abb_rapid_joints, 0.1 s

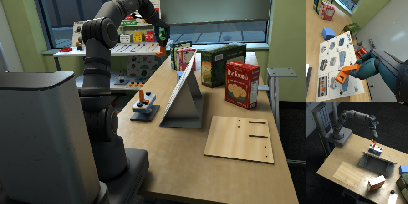R joints -10 22 -17 60 -17 69 40, 576 -71 370, 0 0 -100, 74 -68 0, 5, tips 13 27 104, 14 51 105, 5 38 53. Torso joints 469. Base. Camera -480 -366 586, 86 30 -41, 29 -95 -9
MoveAbsJ [-10.3,22.3,-17.2,60.3,-16.8,69.3,40.3], vmax, fine, tool0;
g_MoveTo 5.4;
Set_thumb [12.9,26.5,104.5];
Set_index [13.8,51.3,105.4];
Set_middle [5.5,37.7,53.0];
Set_torso [469.1];
Set_base [0.0,0.0,0.0];

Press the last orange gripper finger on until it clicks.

MoveAbsJ [-20.4,25.7,-16.4,62.4,-22.1,69.5,53.7], vmax, fine, tool0;
g_MoveTo 0.0;
Set_thumb [14.8,43.6,98.4];
Set_index [16.0,34.4,98.4];
Set_middle [5.4,37.7,52.9];
Set_base [0.1,-0.1,0.0];
